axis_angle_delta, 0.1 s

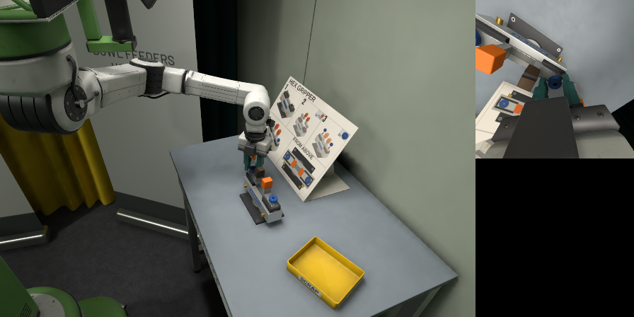R 761 245 109, 0 0 -100, -85 52 0, 32. Base. Camera 613 -541 760, 9 79 -61, 99 -11 1

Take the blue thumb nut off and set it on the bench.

position: 0.0 -0.1 0.0; rotation: 0.00 0.00 -1.00 27.5; gripper: 2.0
